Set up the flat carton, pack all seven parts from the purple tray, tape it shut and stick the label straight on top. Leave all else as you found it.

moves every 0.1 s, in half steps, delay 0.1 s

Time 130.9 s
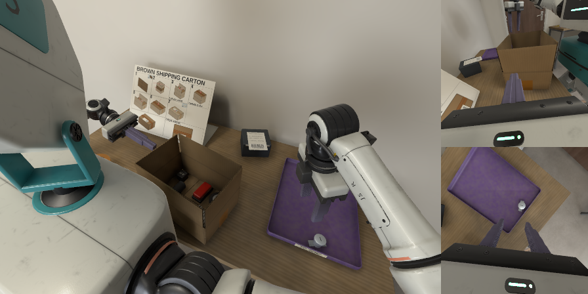C542 R562622320520598502505501400060e562580249 L439629387586531459457500410000e321606371

R557574475499516498500
R527538488499506498500
hold
hold
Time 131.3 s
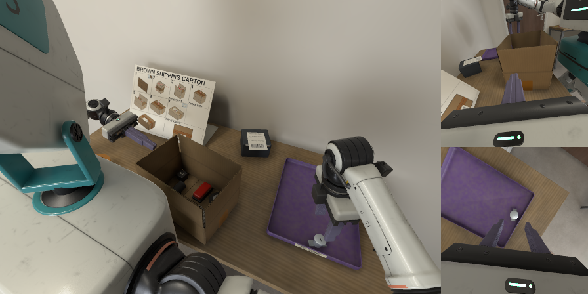C542 R569632317520598500498500400060e562586245 L439629387586531459457500410000e321606371

hold
R509540500
R517578504
R520592502
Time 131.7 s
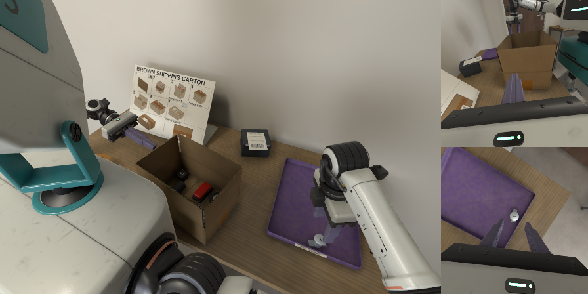C542 R571640317520598499498500400060e561588244 L439629387586531459457500410000e321606371

R520584500
R515562500
R509540500
R503518501
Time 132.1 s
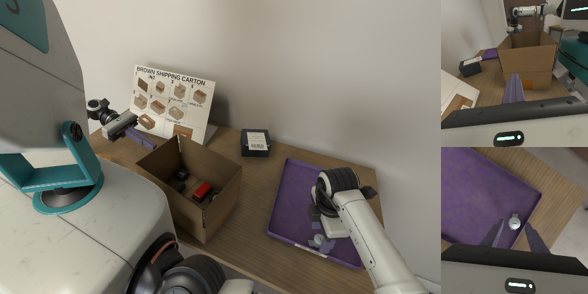C542 R574655317520598499498500400060e561591243 L439629387586531459457500410000e321606371

R500504500
R500500500
R500500500500500500460
R500500500500500500460
R500500500500500500460
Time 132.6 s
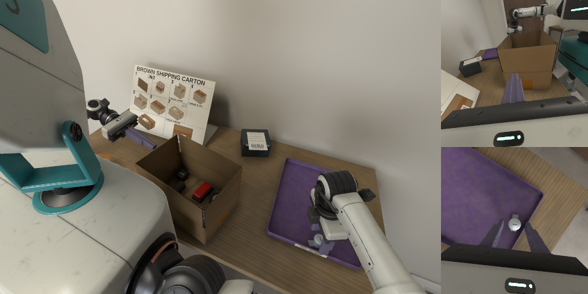C542 R574655317521598500498500400060e561591242 L439629387586531459457500410000e321606371

hold
R500500500500500500460
R500500500500500500490
R500500500500500500490
R500500500500500500490
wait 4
R495450502
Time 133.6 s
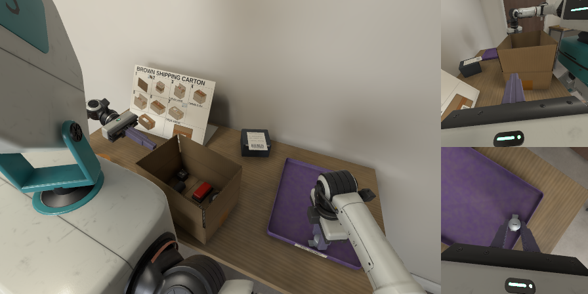C542 R574655317521598500498500400033e561591242 L439629387586531459457500410000e321606371

R487400506500498500500
R468384516500492500500
R448396527498486501500
R430408535499480503500e506442548
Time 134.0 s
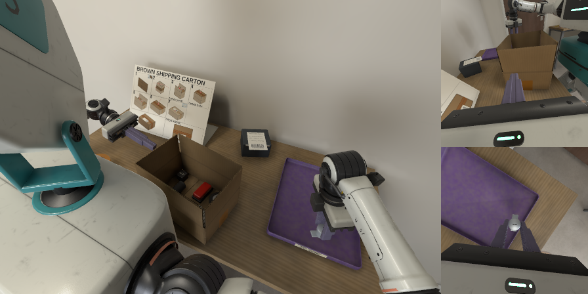C542 R569636320521598501502501400033e562585248 L439629387586531459457500410000e321606371

R417420540500474504500e501436548
R410428544499470503500
R406436545501468502500
R401442548502468504500
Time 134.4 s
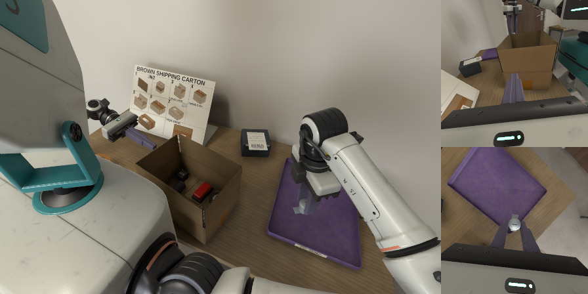C542 R551619329519598504522500402033e562571259 L439629387586531459457500410000e321606371

R399446548502466504500e482434558
R398450551502466504500
R396452552502468504500
R394456553501468502500
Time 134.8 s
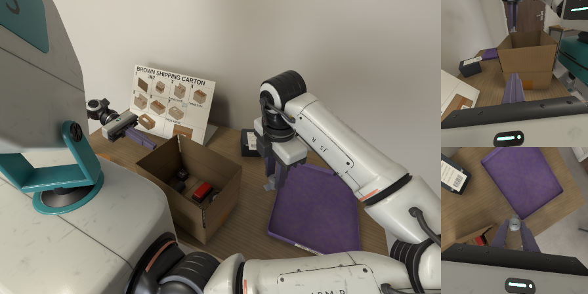C542 R529607339516598509545501411033e557557273 L439629387586531459457500410000e321606371

R394460553503466501500
R392464552504466500500e453450567
R392470552504468500500e446452567
R391476554503468501500e443462571
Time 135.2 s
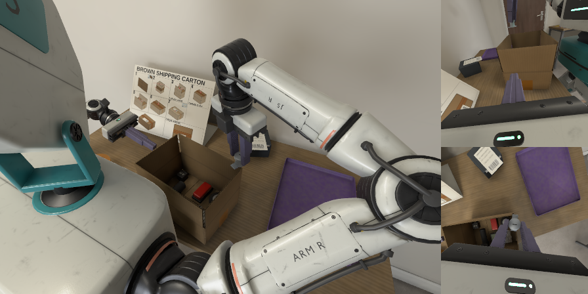C542 R503598352513598515568502427033e546545289 L439629387586531459457500410000e321606371

R391488554503470501500e442472571
R396510552504476500500e443482569
R407536547504482500500e450492565
R436570539503490503500e471510554
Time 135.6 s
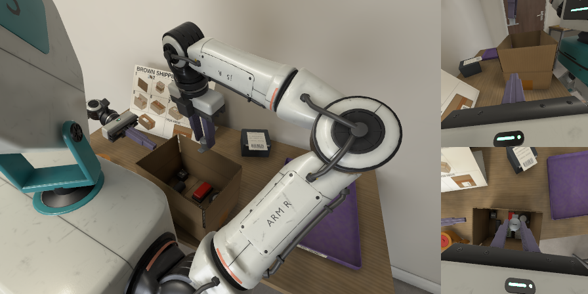C542 R480600362510598518581502441033e533541305 L439629387586531459457500410000e321606371

R464596529502496505500e493526540
R487612521504498505500
R498618516
R500620515502500504500
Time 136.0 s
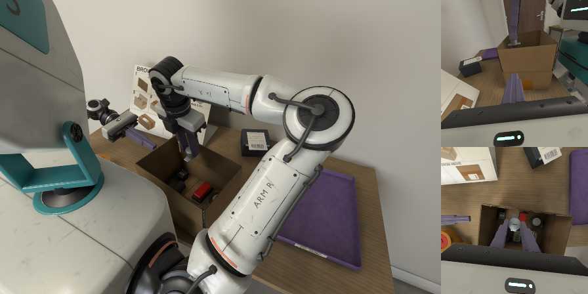C542 R475619367508598520582505443033e533548313 L439629387586531459457500410000e321606371

R498620516502500504500
R497610514
R495596513
R497572508
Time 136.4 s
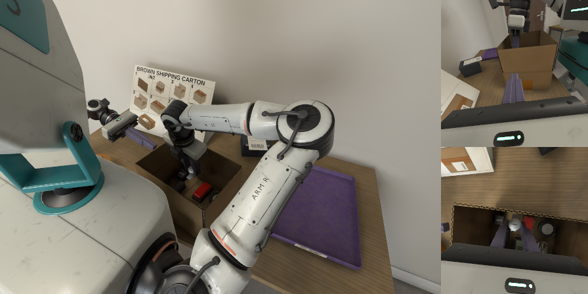C542 R475645370506598520582507443033e533558322 L439629387586531459457500410000e321606371

R499548503
R500522500e496504506
hold
hold
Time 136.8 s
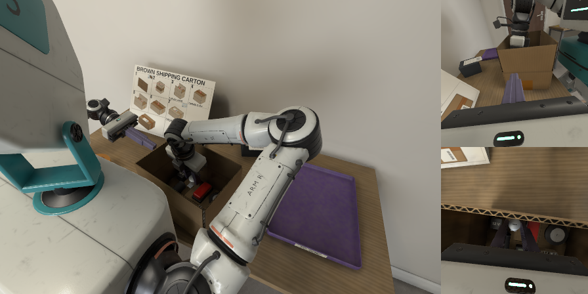C542 R474654371506598521582507443033e532560324 L439629387586531459457500410000e321606371

hold
R500500500500500500510
R500500500500500500509
hold
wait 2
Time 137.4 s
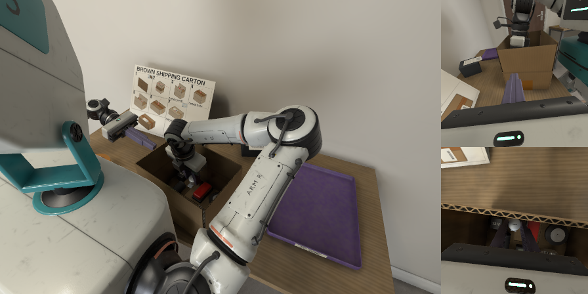C542 R474654371506598521582507443043e532560324 L439629387586531459457500410000e321606371

hold
R501492497
R499450492
R497404484
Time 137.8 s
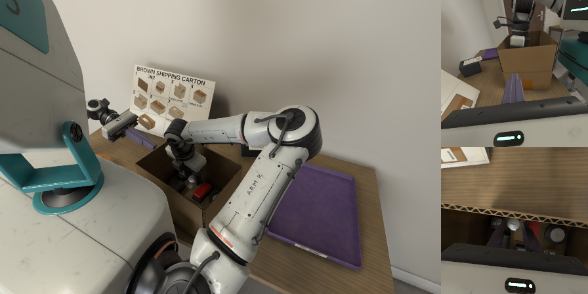C542 R474652370506598521582507443042e532558322 L439629387586531459457500410000e321606371

R499384483499500498500
R505382487
R507382490497500499500
R507382490497500497500e491458465 L500500500500500500540
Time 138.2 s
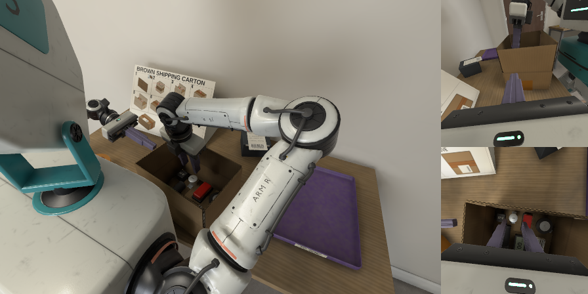C542 R475626368507598521582506443042e533548313 L439629387586531459457500410000e321606371

R507388490e486458469 L501496502503500501540
R505400491 L503488507509502500540
R504438494 L512466519531512502540
R502478499 L523448532555520502540
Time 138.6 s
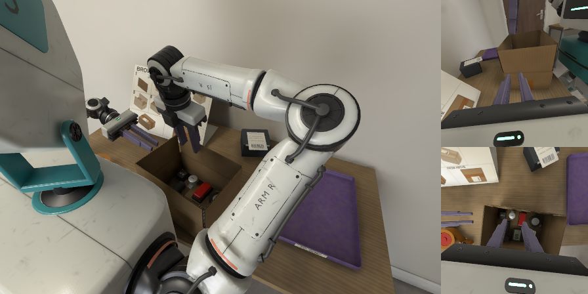C542 R476603365508598520582505443042e531542308 L440627388585534459455505411043e323606373

L531446532571528504540
L535450526576534504540
R500502500 L537454525575540507537
L539456524571544508500
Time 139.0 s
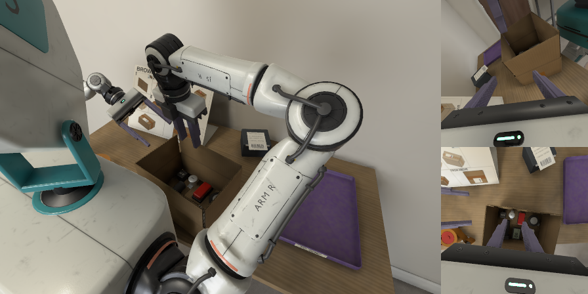C542 R476602365508598520582505443042e531541308 L447615395574557464436545438121e338605387

L541456524568548510500
L540456522566552511500e601442547
L540456522562556512500
L541452524558558514500
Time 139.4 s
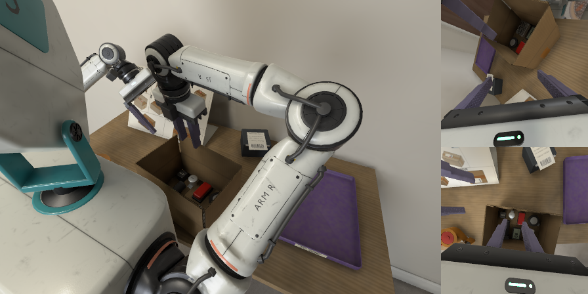C542 R476602365508598520582505443042e531541308 L455606400557578474418558495128e362594398

L548446525550556515500
L549446522541548515500e594410496
L532466514524528509500e552432490
hold
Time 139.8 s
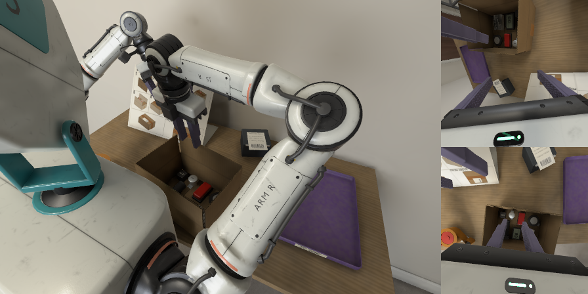C542 R476602365508598520582505443042e531541308 L465594405538591484421541545128e382577398

L499500503502500499500
hold
L502500499 B499500500
B491500498
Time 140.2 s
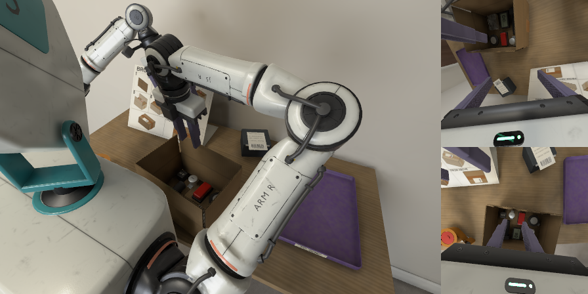C542 R476602365508598520582505443042e531541308 L466594405538591485421540547128e381576398

B478500495
B464500492
B453500489
B445501487
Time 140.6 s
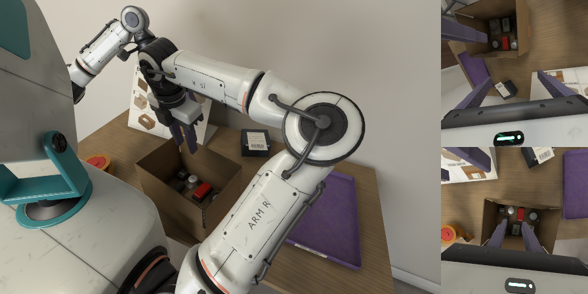C542 R473602355508598519581505441042e525542293 L463594395538591484422540548128e378577387

B441501487
B443501487
B449501488
B459500490
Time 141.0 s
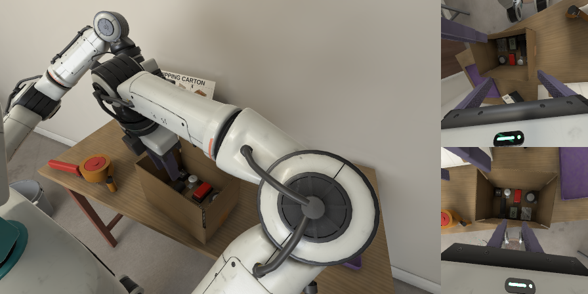C542 R464602330509598519578505438042e514541267 L455594370537591483424540551128e370577367

B472500493
B487500497
hold
hold
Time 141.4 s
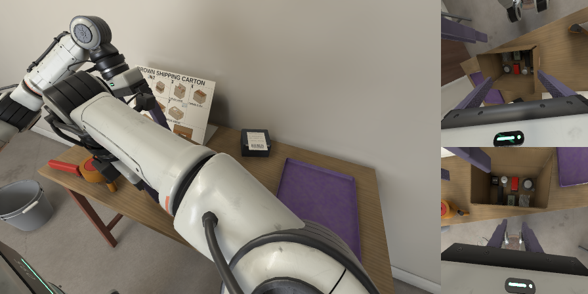C542 R460602320510598519577505437042e510541259 L452594360537591483425540553128e368577360

hold
hold
hold
hold
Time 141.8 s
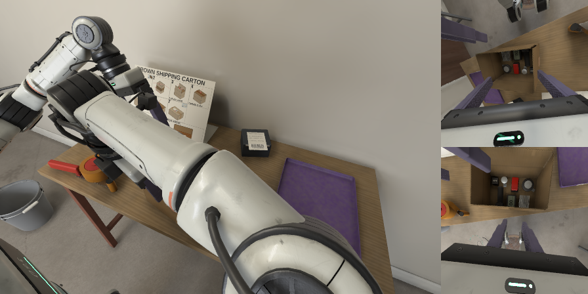C542 R460602321510598519577505437042e511542259 L452594361537591483425540553128e368577361

R539490485505514511534 L496512502
R580482469509528525500 L495522502
R595486467512542538500 L496526502
R589496474512552547500 L496526502
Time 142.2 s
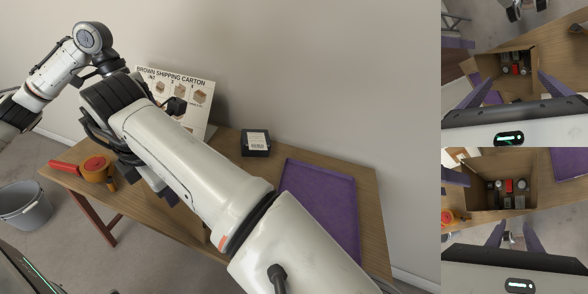C542 R476600315494596526556525421076e525548244 L452599361537591483425540553128e366579361

R586506482508556553500 L493526505
R588512488505556557500 L497526503
R590518491501554558500 L498526501
R587522495495552559500 L498526501
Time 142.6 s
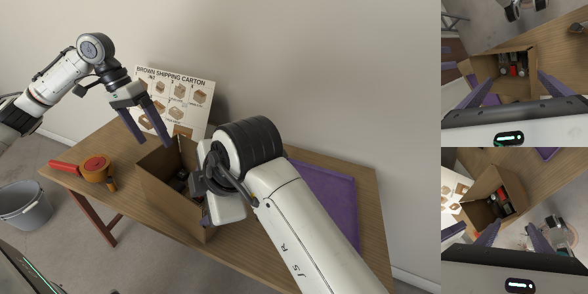C542 R493602313469588536511541409076e538567222 L451604362537591483425540553128e364583362

R582532503490550561500 L500526500
R576540510486548563500 L502526499
R560552522483544562500e506540478 L502526499
R534562533481538561500 L504524498
